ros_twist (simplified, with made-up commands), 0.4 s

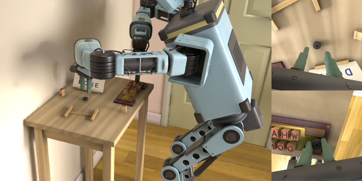R 349 -40 39, 1 0 -100, 36 -93 0, 23. L 532 197 61, 1 0 -100, 88 -47 1, 39. Base. Camera -129 1587 863, 25 -85 -46, -95 -31 5

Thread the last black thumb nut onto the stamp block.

right_twist: {linear: {x: -0.005, y: -0.007, z: 0.000}, angular: {x: 0.00, y: 0.00, z: 0.00}}
right_gripper: {position: 0.019}
left_twist: {linear: {x: 0.000, y: 0.000, z: 0.000}, angular: {x: 0.00, y: 0.00, z: 0.00}}
left_gripper: {position: 0.039}
cmd_vel: {linear: {x: 0.000, y: 0.000}, angular: {z: 0.000}}
